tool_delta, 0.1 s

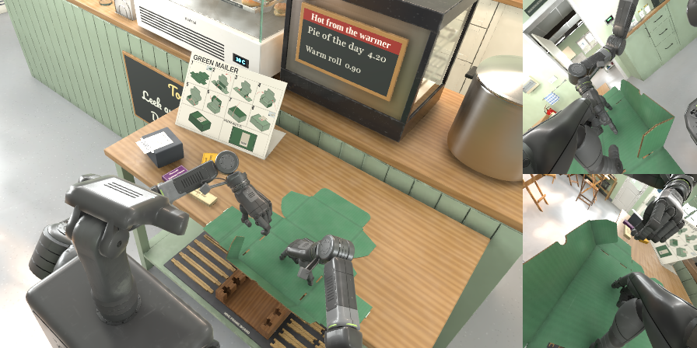R 152 1083 713, 0 100 1, -68 -1 73, 73, tips 15 -14 122, 16 104 124, 7 44 75, -10 40 66, -22 39 60. L 33 998 785, 18 96 -21, -67 28 69, 29, tips 16 -17 107, 16 -77 107, 7 -44 75, -10 -40 66, -21 -39 59. Base. Camera 1896, 3 70 72, 100 -5 0

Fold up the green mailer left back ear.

R502497512501501500485t500506502i500487503m500500500r500500500l500500500 L459539501491497489499t500500500i500500500m500500500r500500500l501500500 B500500500
